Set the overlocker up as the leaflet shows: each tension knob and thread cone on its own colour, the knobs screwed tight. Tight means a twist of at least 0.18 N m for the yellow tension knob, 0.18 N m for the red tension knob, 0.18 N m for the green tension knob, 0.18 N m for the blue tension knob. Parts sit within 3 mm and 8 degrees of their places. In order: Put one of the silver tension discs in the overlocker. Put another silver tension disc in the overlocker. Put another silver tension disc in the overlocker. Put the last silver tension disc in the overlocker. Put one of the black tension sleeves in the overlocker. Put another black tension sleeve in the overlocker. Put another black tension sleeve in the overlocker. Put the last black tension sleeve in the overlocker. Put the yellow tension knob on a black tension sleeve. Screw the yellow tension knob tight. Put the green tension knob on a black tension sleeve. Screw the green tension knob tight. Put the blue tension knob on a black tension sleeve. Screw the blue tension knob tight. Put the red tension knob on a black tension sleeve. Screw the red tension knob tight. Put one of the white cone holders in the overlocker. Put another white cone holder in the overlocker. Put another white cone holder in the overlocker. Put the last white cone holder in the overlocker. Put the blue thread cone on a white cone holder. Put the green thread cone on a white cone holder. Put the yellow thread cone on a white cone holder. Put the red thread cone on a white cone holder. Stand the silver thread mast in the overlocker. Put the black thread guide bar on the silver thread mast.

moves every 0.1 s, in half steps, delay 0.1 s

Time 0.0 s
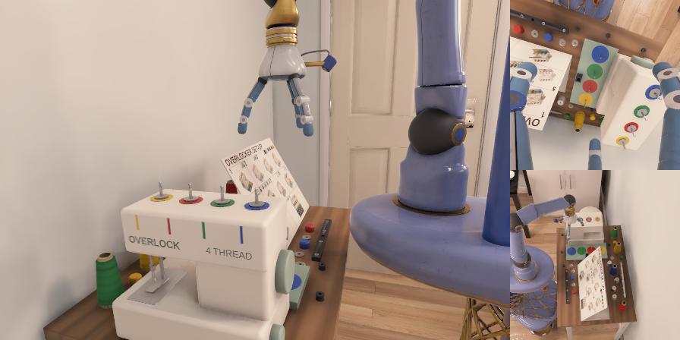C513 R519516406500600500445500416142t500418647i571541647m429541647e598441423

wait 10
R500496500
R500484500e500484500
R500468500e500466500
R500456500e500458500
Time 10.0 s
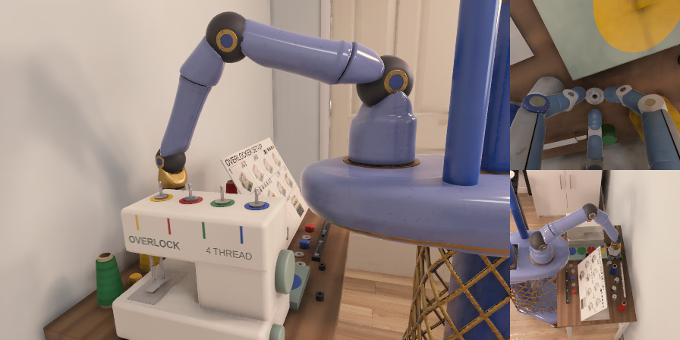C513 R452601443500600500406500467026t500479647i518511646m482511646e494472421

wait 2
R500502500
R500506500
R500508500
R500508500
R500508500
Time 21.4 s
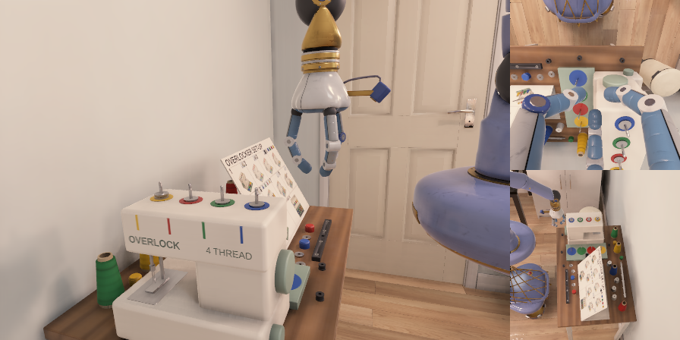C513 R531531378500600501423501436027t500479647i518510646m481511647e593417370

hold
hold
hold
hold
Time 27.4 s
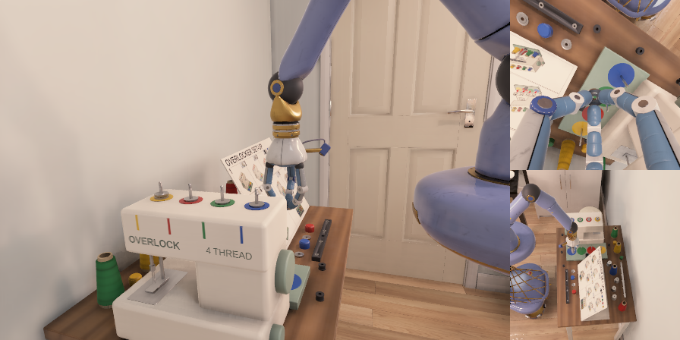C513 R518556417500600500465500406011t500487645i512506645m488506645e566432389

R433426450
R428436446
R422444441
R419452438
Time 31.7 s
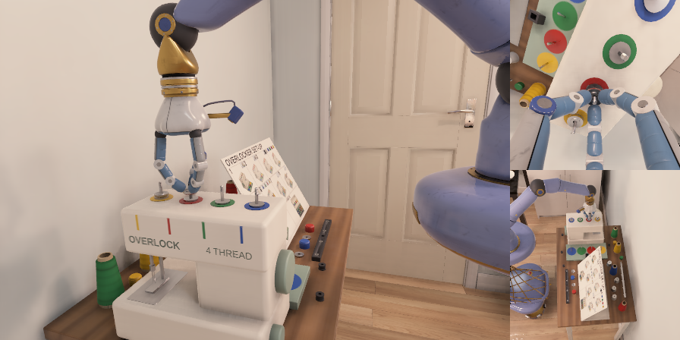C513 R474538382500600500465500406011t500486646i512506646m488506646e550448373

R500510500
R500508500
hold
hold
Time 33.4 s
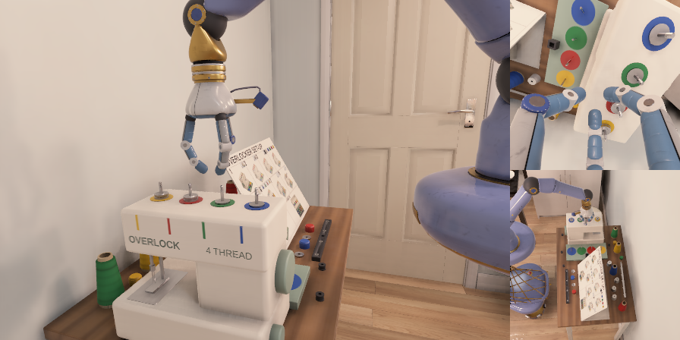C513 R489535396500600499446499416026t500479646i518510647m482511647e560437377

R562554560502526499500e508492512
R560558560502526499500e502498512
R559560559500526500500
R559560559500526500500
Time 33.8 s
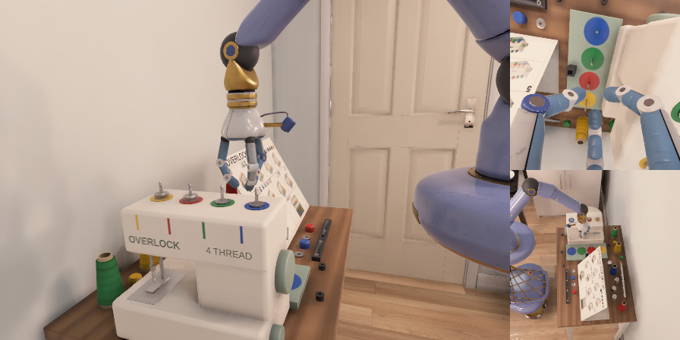C513 R502548409500600499430499428026t500479646i518510647m481511647e561436382

R558560557500526500500
R556562555500524500500
R556564555502524499500
R555568554501526497500
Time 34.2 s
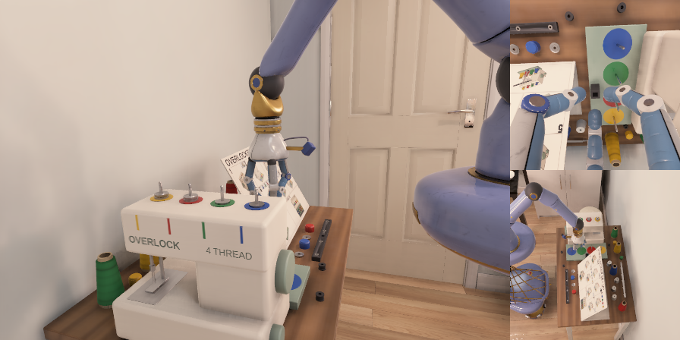C513 R514562422500600500418499443026t500479646i518510647m481511647e559439389

R553570552500526500500
R550572551500526500500
R547576548500526500500e479542547
R540578539500526500500
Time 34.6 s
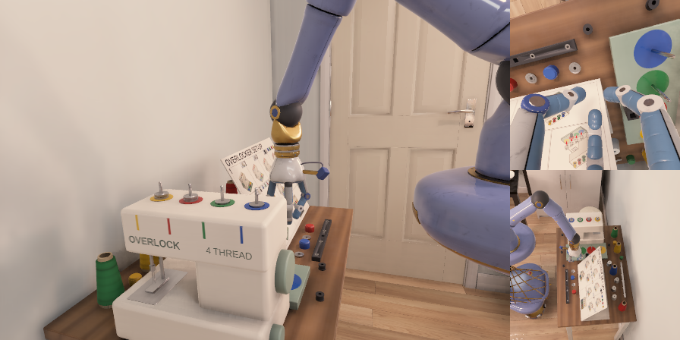C513 R525578433500600499408500461026t500479646i518510647m481511647e555447400

R533580531502524499500
R521570520503518501500
R510554511501512502500
R506530504
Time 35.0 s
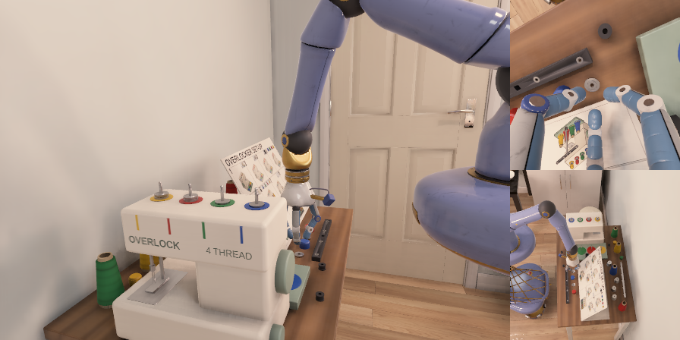C513 R530593438500600500403500474026t500479646i518510647m481511647e551457409

hold
hold
hold
R496510501
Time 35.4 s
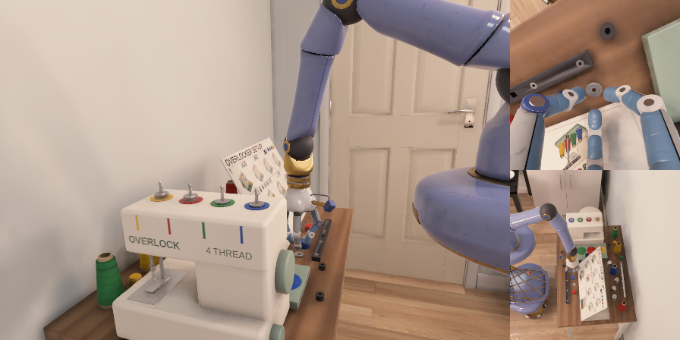C513 R531594438500600500403500475026t500479646i518510647m481511647e551458410

R495520504
R497526503
R499524503
R501522502
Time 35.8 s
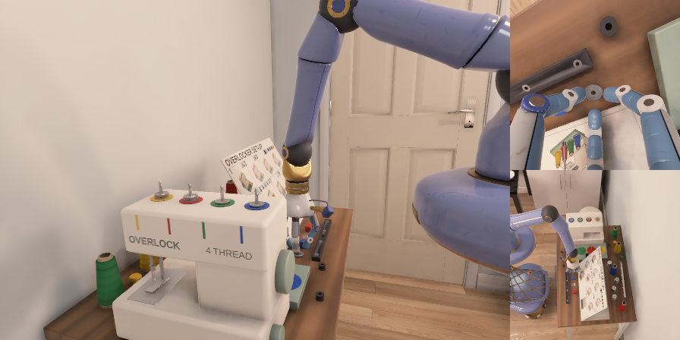C513 R530599439500600500403500475026t500479646i518510647m481511647e550461411

R500516500
R500508500
R500502500
hold
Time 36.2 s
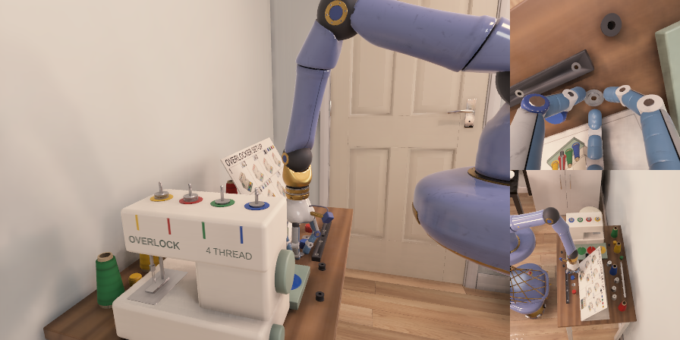C513 R530602439500600500403500475026t500479646i518510647m481511647e549464413

hold
Rt500504500i496498500m504497500
hold
Rt500504500i495497500m505497500
Rt500499500i499500500m505498500
Rt500501500i498499499m502499499
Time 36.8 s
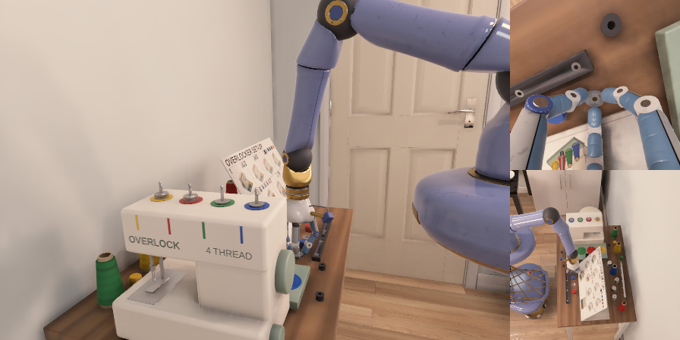C513 R530602439500600500403500475019t500482647i515509647m485508647e549464413

Rt500505498i494496497m506497497
Rt500506498i492495496m507496496
Rt500506498
Ri494496497m505497497
Rt500503499i493496497m506497497
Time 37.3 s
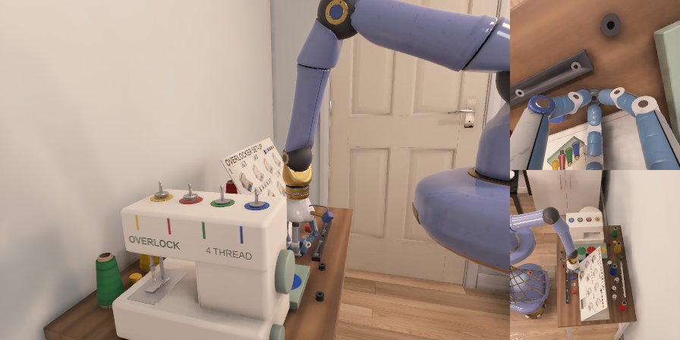C513 R530601439500600500403500475011t500486645i512507646m488506645e549464413

Rt500504498i492496496m507496496
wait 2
R500496500
R500486500
R499466496
R496446493
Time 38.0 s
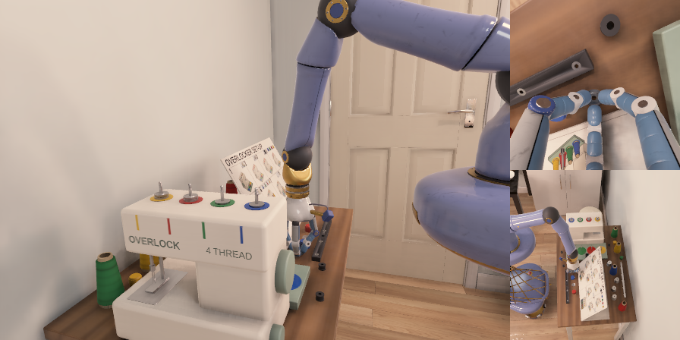C513 R530599439500600500403500475011t500486645i512507646m488506645e550461411

R491428484
R484416476
R476412464e513444431
R471414455
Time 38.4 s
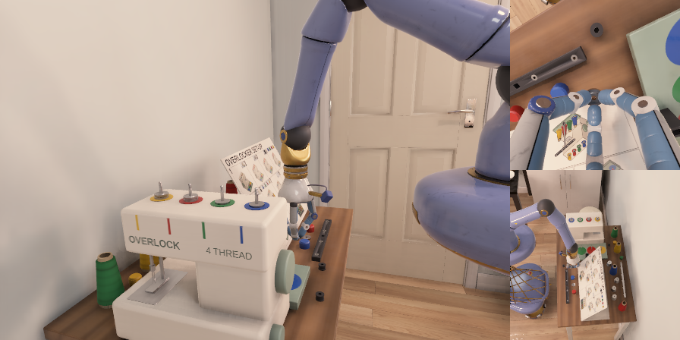C513 R528585436499600500403499475011t500486645i512507646m488506645e553451404

R467418450
R464422447
R462426443
R460428442
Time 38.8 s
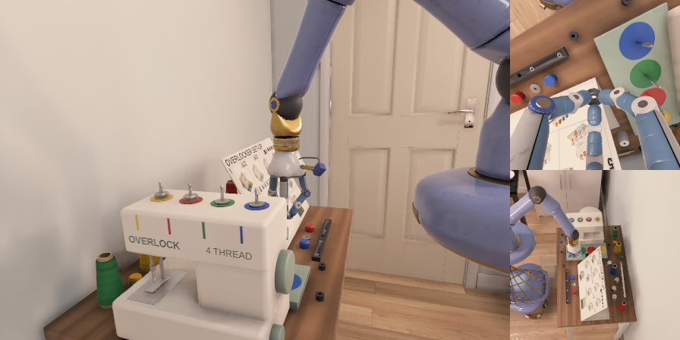C513 R520565424499600500403499475011t500486645i512506646m488506645e559438386

R459430438
R459434438
R456434435
R456438435e515490455
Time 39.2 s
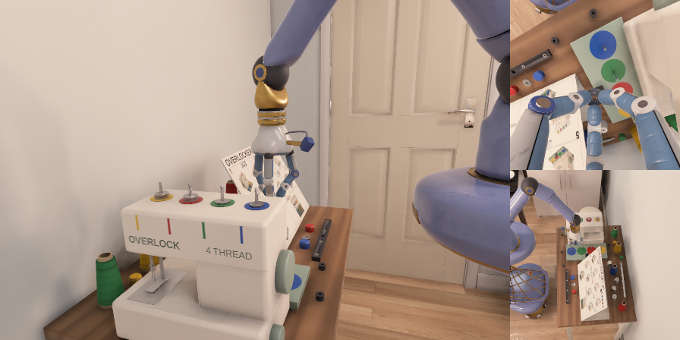C513 R511550410500600500403500475011t500486645i512506646m488506645e564433376

R456440435
R455440433
R452442431
R452448431
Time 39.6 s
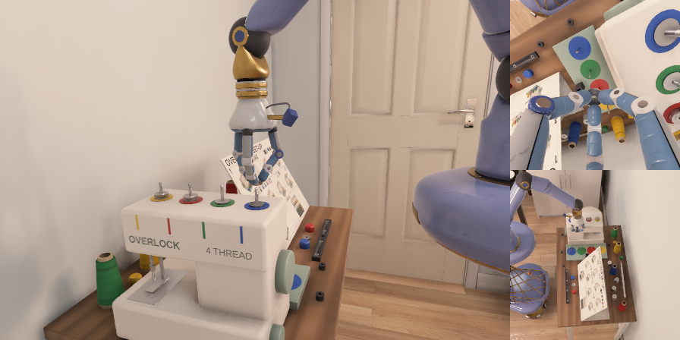C513 R501536395500600500403500475011t500486645i512506646m488506645e566432368

R452458429
R455472433
R464498447
R476518466
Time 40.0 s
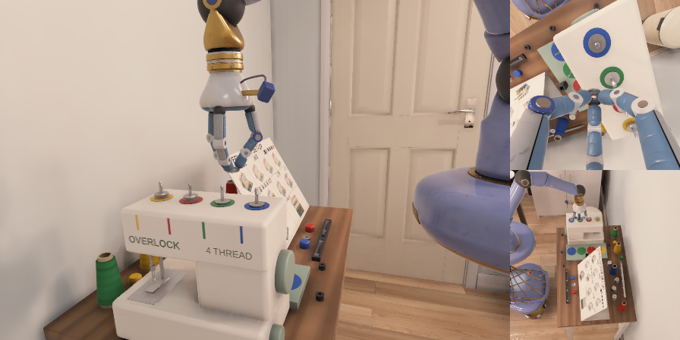C513 R491528380500600500403500475011t500486645i512506646m488506645e564435363

R489518485
hold
hold
hold
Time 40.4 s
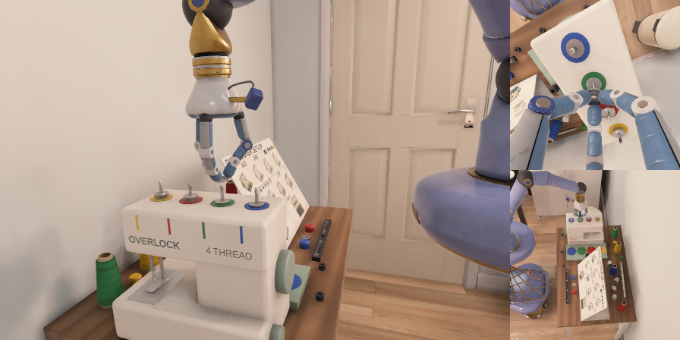C513 R489531377500600500403500475011t500486645i512506646m488506645e562437362

R500502500
R498504501
R499506503
R501508502
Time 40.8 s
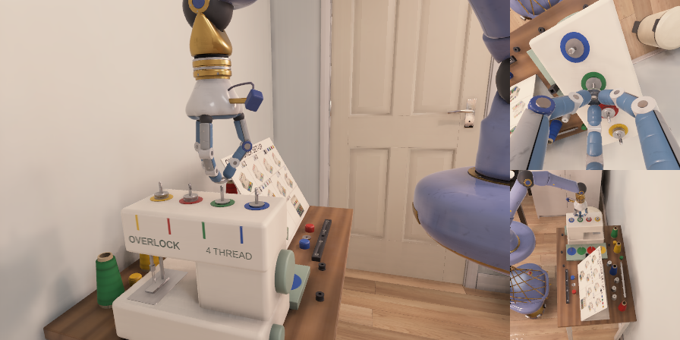C513 R489532377500600500403500474011t500486645i512506646m488506645e562437362

R500510500
R500512500
R500510500
R500510500
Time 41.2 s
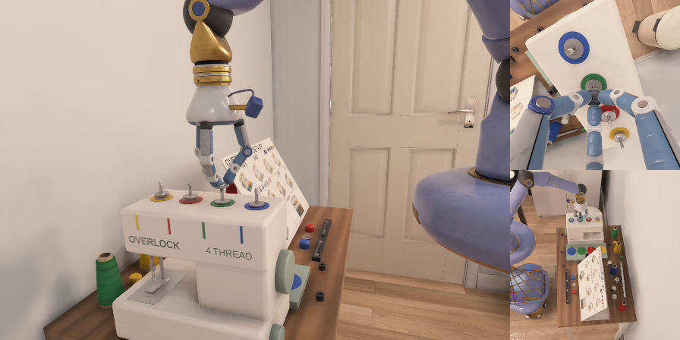C513 R489535377500600500403500474011t500486645i512506646m488506645e561438362

R500510500
R500512500
R500512500
R501510502e495506491
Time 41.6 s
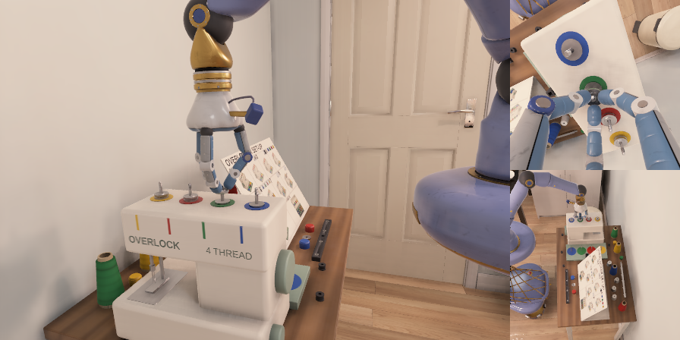C513 R489537377500600500403500474011t500486645i512506646m488506645e560439362

R501510502e495506491
R500510500e497504497
R500510500
R500510500
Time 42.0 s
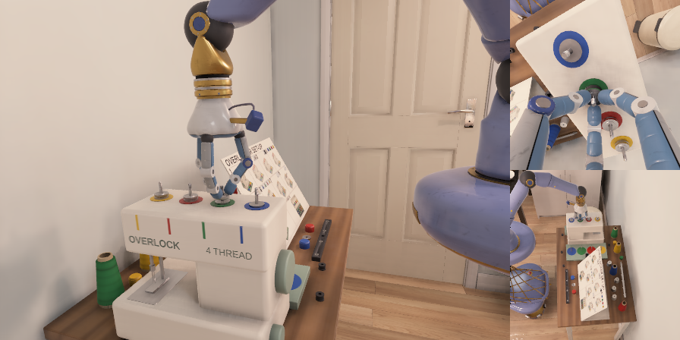C513 R489540377500600500403500475011t500486645i512506646m488506645e559440361

R500508500
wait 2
Rt500503499i493497497m506497497
R500500500t500499500i499500499m501500499
R500498500t500495501i505503501m495504501
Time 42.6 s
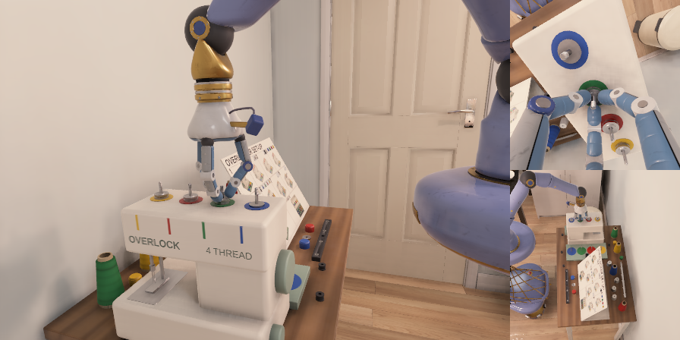C513 R489540377500600500403500475011t500486645i512506645m488506645e559440361

R500496500t500493501i507504501m493505501
R500492500t500494501
R502484499
R503464503500498500500
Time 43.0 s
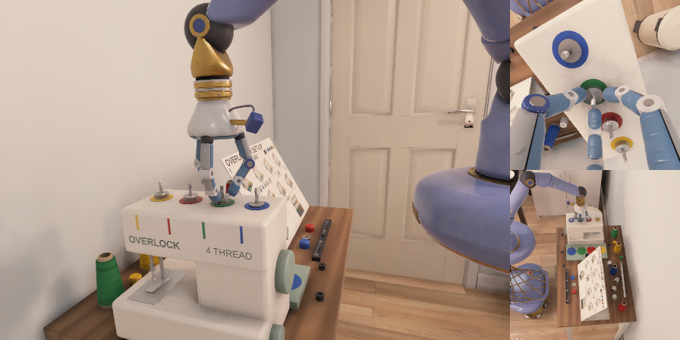C513 R489539377500600500403500474026t500479646i518510646m482510646e560439361

R508446512500494500500
R523446539500488500500
R538460564500484500500
R547490579499482498500
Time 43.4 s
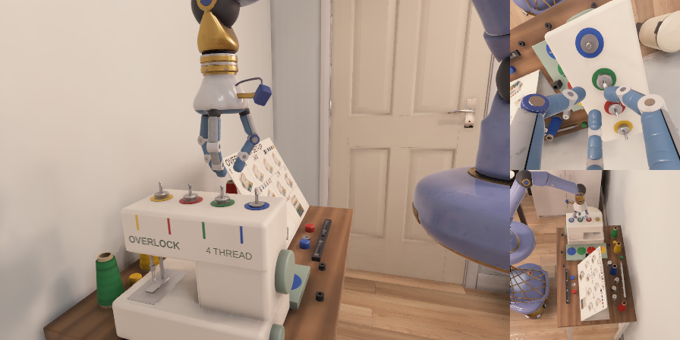C513 R493528385499600500406499467027t500478646i519510647m481511646e566433366

R549522585501480497500
R548544583502480499500
R549554579500482500500
R548558577500482500500e490506533
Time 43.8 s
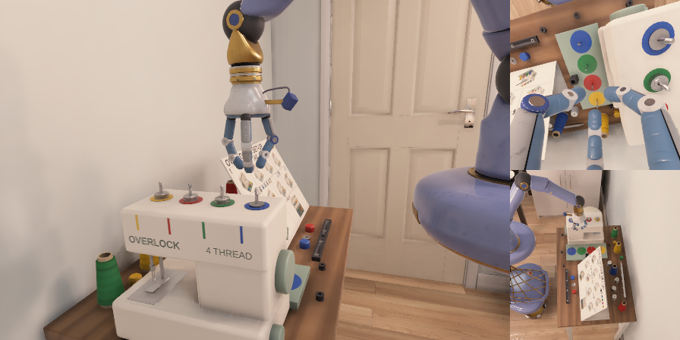C513 R503535401500600500411500455027t500478646i519510647m481511646e567430372

R544562576502480499500
R543564574502480499500
R543564574500482500500
R545566574500482500500
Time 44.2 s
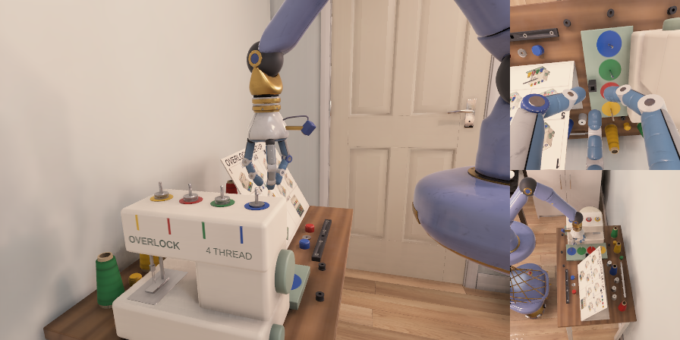C513 R512549418500600500419500442027t500478646i519510647m481511646e564433381

R544568570500482500500
R542568570500480500500
R542568572503480501500
R542568570503482501500
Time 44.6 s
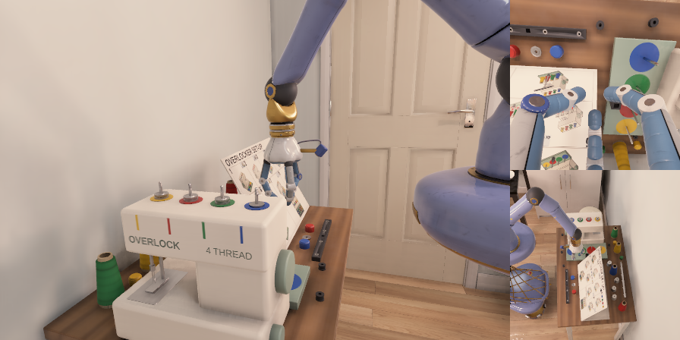C513 R523566436500600500429500429027t500478646i519510647m481511646e560440399

R542568570500482500500
R542568570500482500500e496544571
R543568572501482502500e500548571
R541566569501482502500
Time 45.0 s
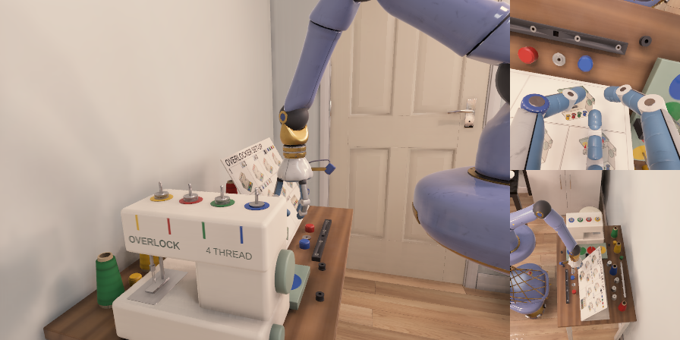C513 R532581451500600499440500420027t500478646i519510647m481511646e559450415

R539564563503482501500
R532556553503486501500
R523542539501490502500
R513524521
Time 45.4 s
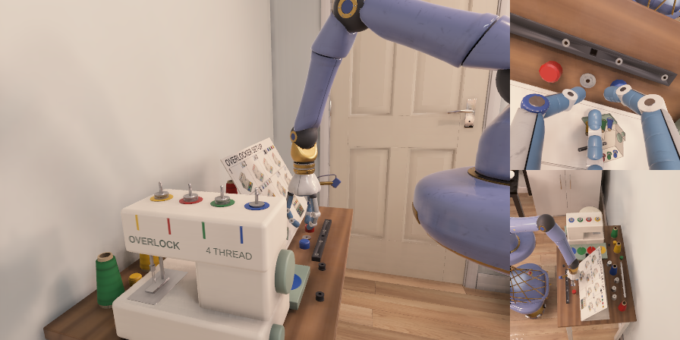C513 R539592462500600500448500414027t500478646i519510647m481511646e560458426

hold
R499500498502500499500
hold
hold
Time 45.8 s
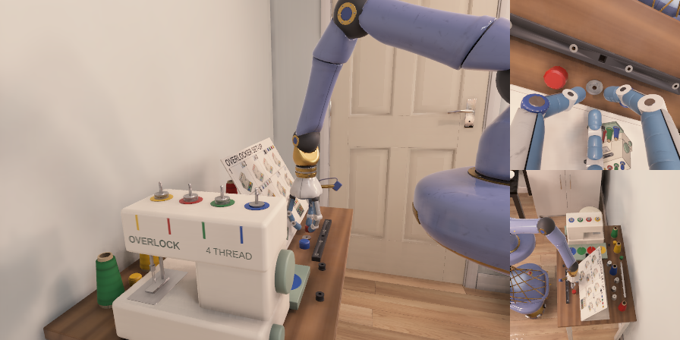C513 R540595463500600500450500414027t500478646i519510647m481511646e561461429

R500508500
R502520499
R500526500
R500526500
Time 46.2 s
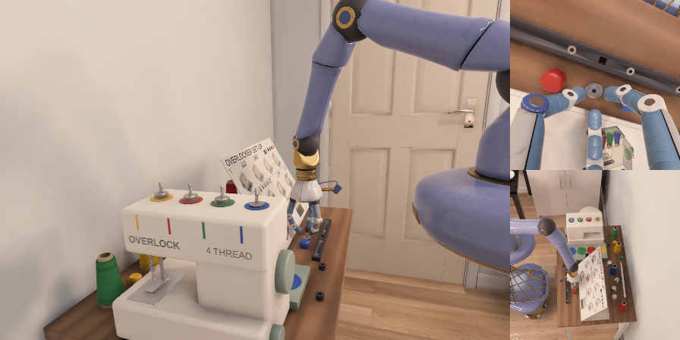C513 R540598463500600500449500414027t500478646i519510647m481511646e560464430

R500522500
R500516500
hold
hold
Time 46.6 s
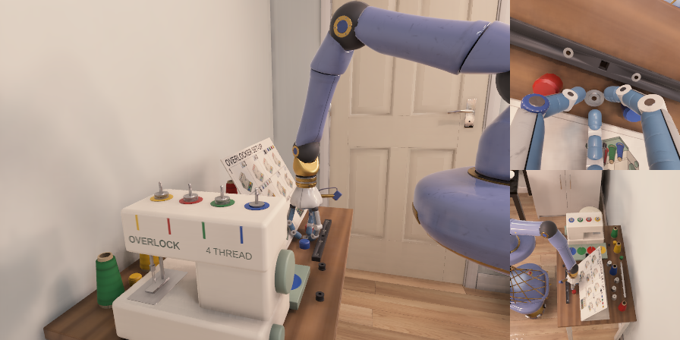C513 R540602463500600500449500414027t500478646i519510647m481511646e560467431

hold
Rt500504500i496498500m504498500
hold
Rt500504500i496498500m504498500
Rt500504500i495498500m504498500
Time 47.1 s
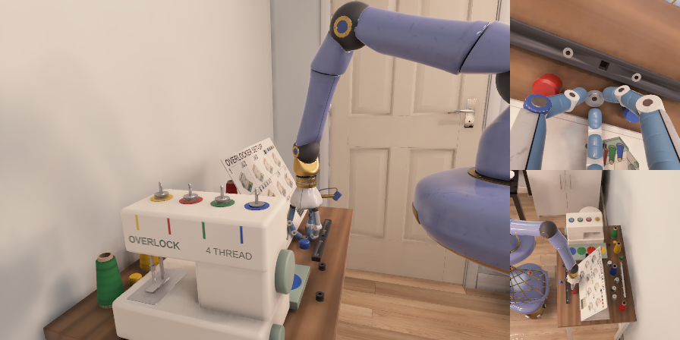C513 R540602463500600500449500414021t500482646i516509647m484509646e560467431

Rt500500501i499500500m504498500
Rt500501499i498499499m502499499
Rt500505497i494496496m505497496
R500502500t500506497i493495496m506496496
hold
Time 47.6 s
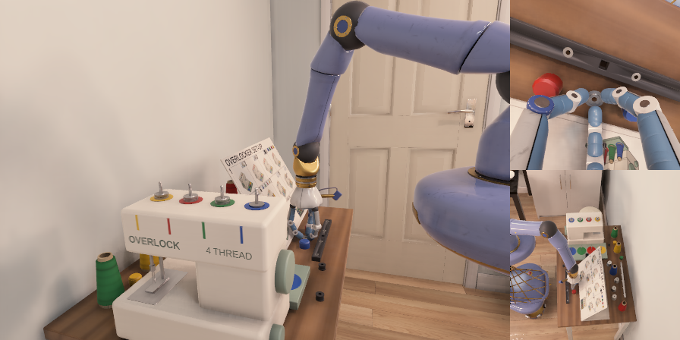C513 R540602463500600500449500414013t500485645i512507645m488507645e560467431

Rt500503499i494497497m506497497
Rt500504499i493496497m507496497
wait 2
R500496500t500504498
R499486498
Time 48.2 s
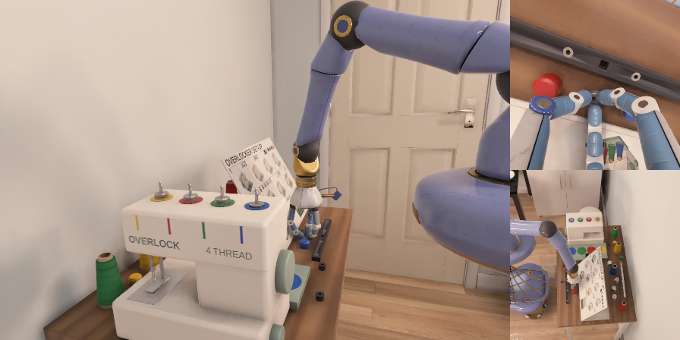C513 R540601463500600500449500414011t500486645i512507646m488507645e560466431

R497466490t500503498i494497497m506497497
R494448481t500502499i495498498m504498498
R486434464
R479428448t500503499i494497497m505497497
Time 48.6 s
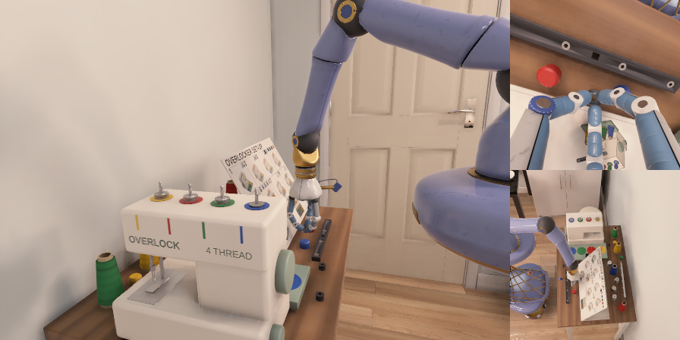C513 R538591459500600501449500414011t500486645i512506646m488506645e561457425

R475426435m506497497e496438430
R473426429t500504498i493496496m507497496e498442423
R470430428
R470432426
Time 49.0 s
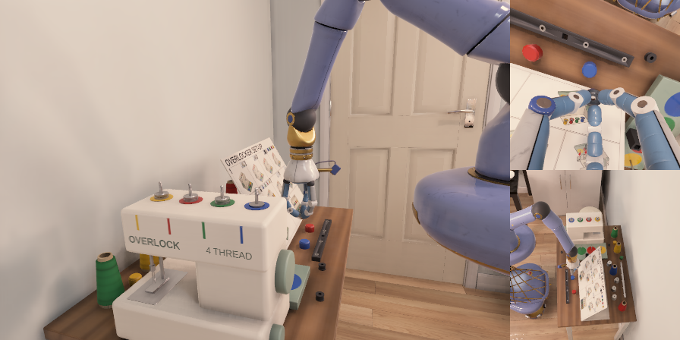C513 R533577446499600501449500414011t500486645i512506646m488506645e561447413

R471434423
R471436423t500505498
R469438424
R468438422
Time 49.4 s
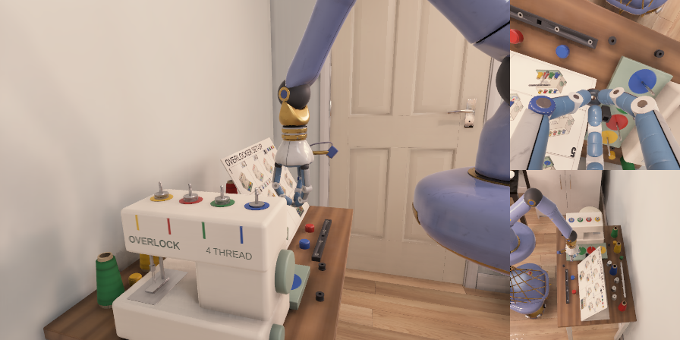C513 R526560427500600501449500414011t500486645i512506646m488506645e565434394

R468440420
R468440420
R468440422e523478448
R468442420
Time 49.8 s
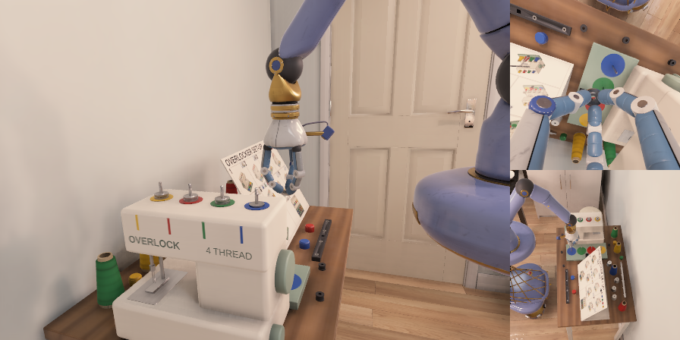C513 R519547410500600501449500414011t500486645i512506646m488506645e571428382

R467444418
R468444420
R467446418
R466452414
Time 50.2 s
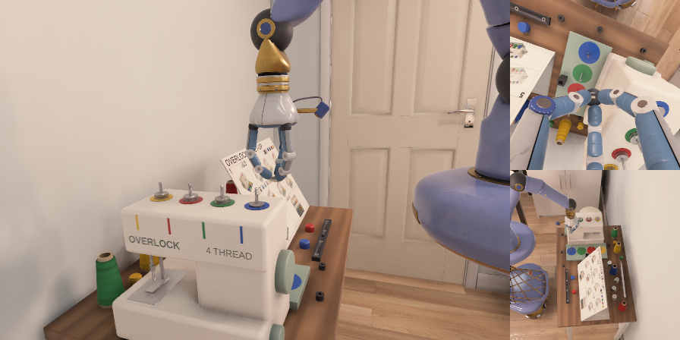C513 R511535391500600501449500414011t500486645i512506646m488506645e576425374

R466460414
R467472418
R473498437
R482518457e482514476
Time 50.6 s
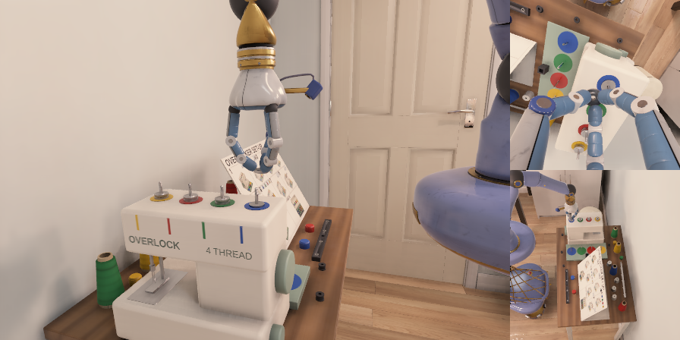C513 R505529375500600501449501414011t500486646i512506646m489507645e575426368

R491516478
hold
hold
hold
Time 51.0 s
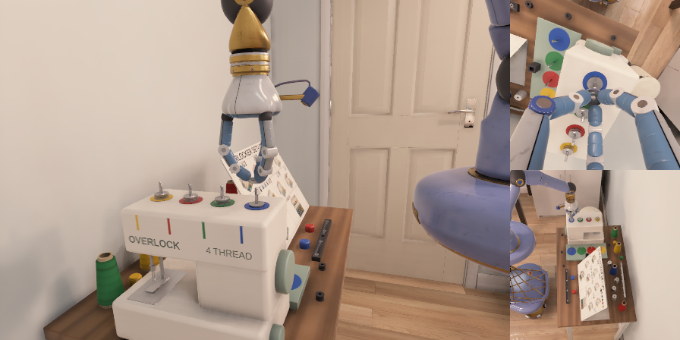C513 R503531372500600500450500414011t500486646i512506646m489507645e573427366

hold
R499504498501500497500
R498506494502500493500
R496508495
